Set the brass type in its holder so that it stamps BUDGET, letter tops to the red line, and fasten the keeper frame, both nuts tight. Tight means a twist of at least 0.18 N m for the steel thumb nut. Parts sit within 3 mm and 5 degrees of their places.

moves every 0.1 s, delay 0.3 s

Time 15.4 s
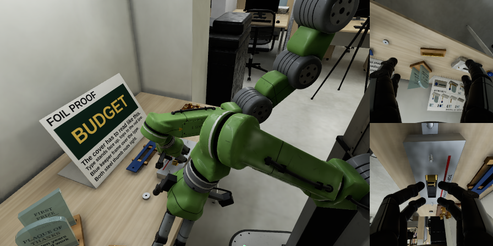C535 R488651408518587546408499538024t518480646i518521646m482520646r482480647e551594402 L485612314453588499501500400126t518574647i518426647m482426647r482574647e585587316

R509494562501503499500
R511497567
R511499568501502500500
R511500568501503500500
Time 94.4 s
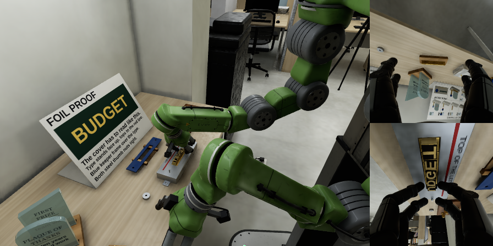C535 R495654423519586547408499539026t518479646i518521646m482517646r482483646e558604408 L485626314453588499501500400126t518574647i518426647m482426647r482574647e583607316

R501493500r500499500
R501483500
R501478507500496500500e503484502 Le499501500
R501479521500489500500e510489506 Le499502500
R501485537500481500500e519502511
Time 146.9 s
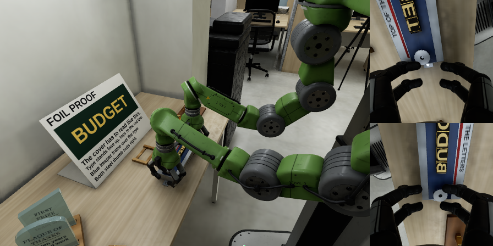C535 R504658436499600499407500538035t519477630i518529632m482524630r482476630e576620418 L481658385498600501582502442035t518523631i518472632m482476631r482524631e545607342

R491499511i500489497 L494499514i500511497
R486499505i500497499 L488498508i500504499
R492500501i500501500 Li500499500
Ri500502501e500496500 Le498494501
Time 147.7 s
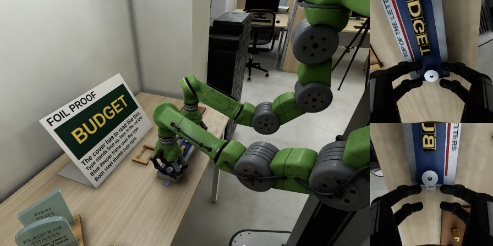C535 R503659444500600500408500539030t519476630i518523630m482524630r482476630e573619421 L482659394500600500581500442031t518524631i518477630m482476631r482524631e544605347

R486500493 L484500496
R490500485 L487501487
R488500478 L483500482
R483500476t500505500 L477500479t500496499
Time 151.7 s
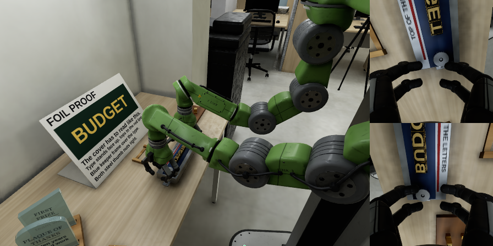C535 R496659437500600500407500538033t519474631i518524631m482524630r482476630e567619421 L473659388500600500581501442034t519527632i518477631m482476631r482524631e538603347

R519498505 L519497502
R511499513t500499500 L514499510
R512501520 L517501516
R516502521i500494498 L521502518i500507498
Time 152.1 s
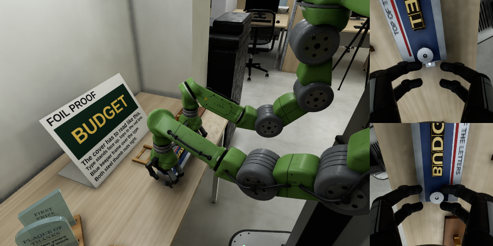C535 R502659435500600500408500538030t518477630i518524631m482524630r482476630e574620418 L479659384500600501581501442030t518522630i518476631m482476631r482524631e544607343

R507501518i500490497 L511501517i500511497
R490499512i500489497 L493499515i500511497
R479498506i500496499 L481499511i500504499
R477500501i500500501 L479500505i500499500
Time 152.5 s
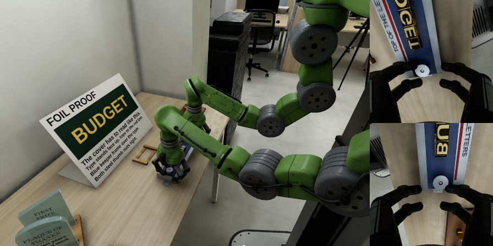C535 R507659442500600499408500538036t518476630i518529632m482524630r482476630e578620419 L485659391500600501582500442036t518524631i518472632m482476631r482524631e547608344

R484500493i500502501 L483501495
R491499485 L488499488i500498501
R489498478 L483499482
R483499477t500506499 L478500480t500495499
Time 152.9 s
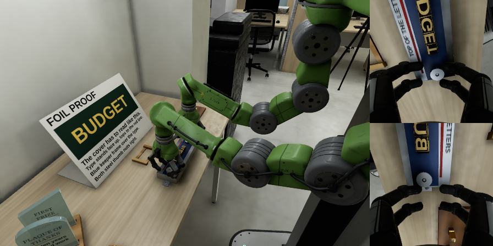C535 R500659445500600500408501539031t518475631i518522630m482524630r482476630e570619422 L479659395501600500581500442030t518524631i518478630m482476631r482524631e541604349

R494499481 L489500481t500492498
R512500488t500507498 L507500485t500492497
R524500492t500501499 L514500491t500498499
R525498497t500499500 Lt500501500
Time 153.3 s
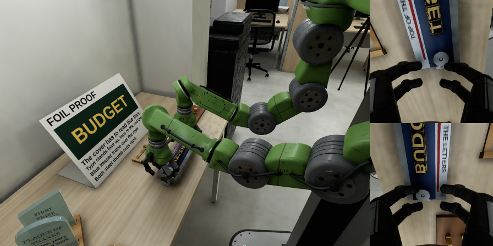C535 R496659437500600500407500538032t518475631i518523631m482524630r482476631e567619421 L473659388500600500581500442034t518526632i518476631m482476631r482524631e538603347

R518498505
R510500513
R512501519
R517502520i500493498
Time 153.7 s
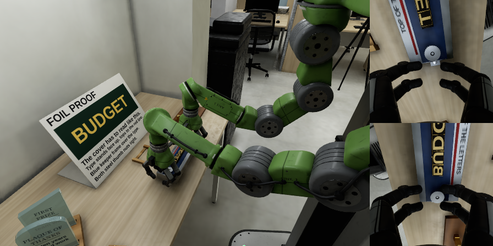C535 R503659435499600500408500538031t518477630i518524631m482524630r482476630e574620418 L477659386500600501581501442031t518523630i518476631m482476631r482524631e542606344

R506502516i500490497
R490500511i500489497
R487498506i500497499
Ri500501500
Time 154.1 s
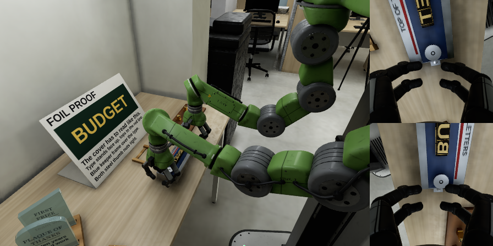C535 R507659442500600499408500539035t518476631i518528632m482524630r482476630e578620419 L476660385500600500581500442031t518524631i518476631m482476631r482524631e541606344

R499500499i500502501
hold
L503499499
L509499497
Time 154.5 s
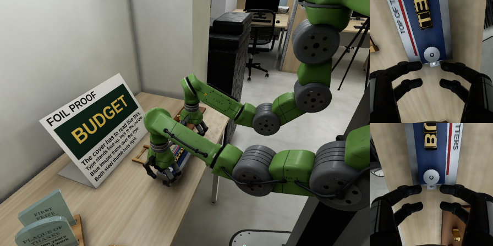C535 R504659444500600499408500538030t518477631i518523630m482524630r482476630e573620421 L476659386500600500581500442031t518524631i518476631m482476631r482524631e541606344

L515500495
L515500502
L513500510
L518500515
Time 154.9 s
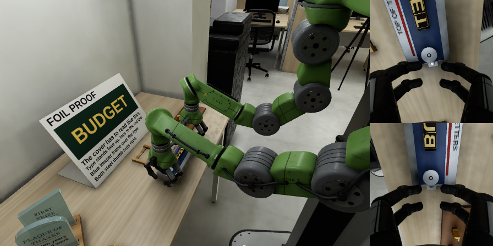C535 R504659444500600500408500538031t518477631i518524631m482524630r482476630e573620421 L478659385500600500581500442031t518524631i518476631m482476631r482524631e543606344

L522501516i500506498
L510501516i500510497
L492500513i500510497
L488498508i500504499
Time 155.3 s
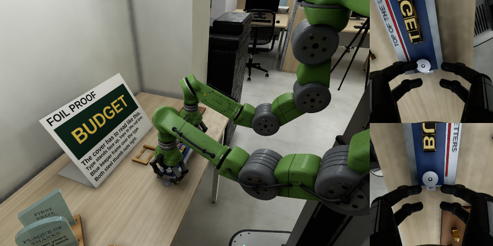C535 R503659444500600500408500538031t518477631i518524631m482524630r482476630e573620421 L483659388499600501582501442039t518524631i518468633m482476631r482524631e546608344

L494499502i500499500
Li500498501
hold
R500499498500496500500 L501499498500497500500
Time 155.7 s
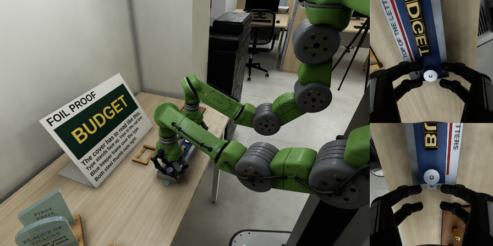C535 R504659444500600500408500538031t518477631i518524631m482524630r482476630e573620421 L483659394500600500581500442029t518524631i518479630m482476631r482524631e544606347

R494499491500478500500 L498499491500483500500
R487499485500458500500 L495499484500468500500
R486500486500448501500 L499500486500461500500
R490499493500450501500 L504500493500461500500
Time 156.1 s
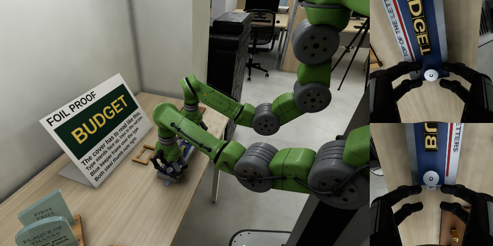C535 R503659444500600500406500533031t518477631i518524631m482524630r482476630e573620421 L482659393500600500584500445031t518524631i518477631m482476631r482524631e544606347

R496499498500469500500 L506499498500471500500
R500499499500488500500 L504499499500481501500
Re503492499 L503499500500487501500
Re502491499 L503500500500488500500e499509502
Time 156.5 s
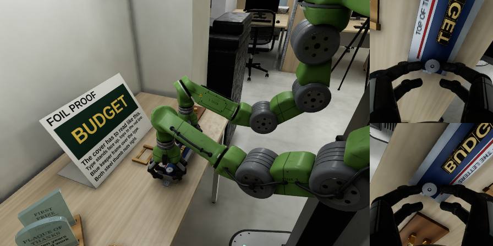C535 R498659440500600500406500465031t518477631i518524631m482524630r482476630e570617420 L482659389500600500600500497031t518524631i518477631m482476631r482524631e544609345

R501499500 L503500500500488500500
L502500499500490500500
L501498499500494500500
R501499499
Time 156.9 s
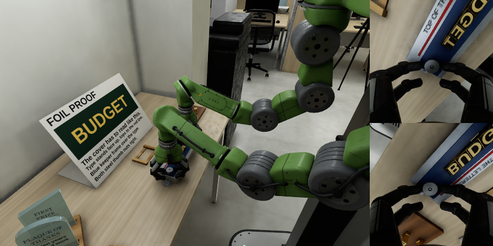C535 R498659440500600499408500461031t518477631i518524631m482524630r482476630e570615420 L483660389500600500598500517031t518524631i518477631m482476631r482524631e545611345

hold
L502499499500500500500
hold
Rt500501500i500499500 Lt500499500i500501500m500501500r500499500
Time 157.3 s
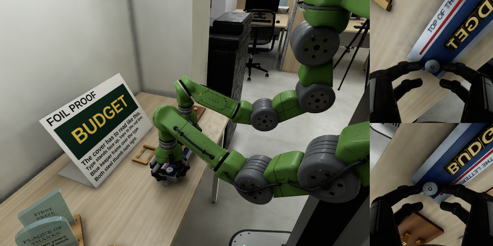C535 R498659440500600499408500461031t518477631i518524631m482524630r482476630e570614420 L483659389500600500597500525031t518524631i518477631m482476631r482524631e545615345

Rt500505500i500495500m500495500r500505500 Lt500495500i500505500m500506500r500495500
R502499500 L502499499
Rt500504500i500495500m500495500r500505500 L503499499t500496500i500505500m500506500r500495500
R502499499t500497500i500495500m500495500r500505500 Lt500498500i500505500m500506500r500495500
Ri500499500m500495500r500505500 Lt500498500i500501500m500506500r500495500
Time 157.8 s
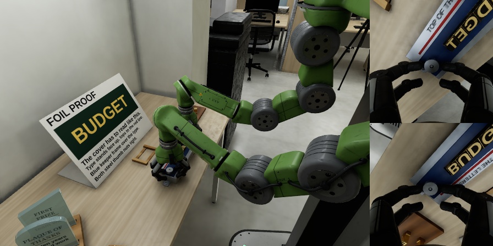C535 R498659440500600500408500461030t518477631i518523631m482524630r482476630e570614420 L483659389500600500597500525030t518523631i518477631m482476631r482523631e545615345

Rm500495500r500505500 Lt500497500m500506500r500495500
Rt500499500i500501499m500495500r500505500 Lt500502500i500500499m500506500r500495500
Rm500495500r500505500 Lm500506500r500495500
Rm500495500r500505500 Lm500506500r500495500
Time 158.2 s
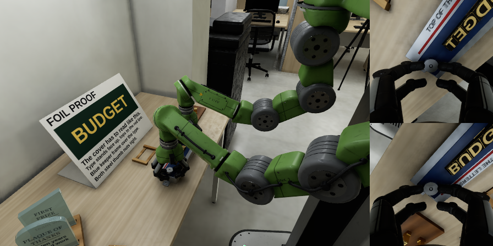C535 R498659440500600500408500461023t518479631i518519631m482517630r482483630e571614420 L484659389499600500597501525021t518518631i518481631m482484631r482517631e545615345

Rm500495500r500505500 Lm500506500r500495500
Rm500495500r500505500 Lr500495500
Rm500495500r500505500 Lt500497500m500501499r500499499
Rt500507498i500494498m500495497r500505497 Lt500490496i500512494m500510492r500490493
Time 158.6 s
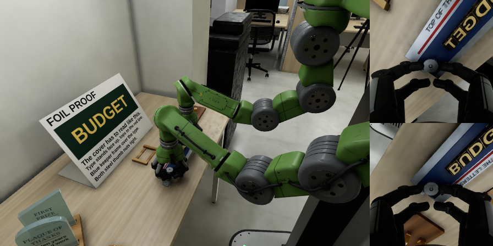C535 R498659440500600499408500461026t518477631i518520631m482511631r482489631e571615420 L484659389500600500597500525024t518520631i518480631m482492631r482510631e545615345

Rt500514494i500484492m500487490r500513490 Lt500485492i500521488m500519485r500481486
R502499500500510500500t500518490i500476485m500479482r500521482 L500499499500509500500t500484490i500526484m500523481r500477482
R505499500500526500500t500516491i500476485m500479483r500521483 L497499499500524500500
R507499500500536501500t500518490i500474484m500477482r500523482 L496499499500533500500t501483490i500526484m500523482r500477483
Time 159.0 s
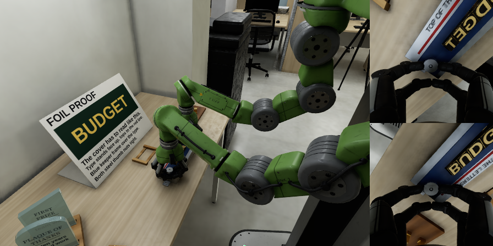C535 R498659440500600500408500461024t518479630i518519630m482506631r482493631e571615420 L484659389500600500597500525020t518517630i518481630m482495630r482507630e545615345

R507499499500539501500 L496499500500536501500
R507499499500540500500i500474483r500523483e502504500 L496499501500536501500e495500502
R507500498500540500500 L496499502501536500500
R506500497500536500500 L496499503500537499500
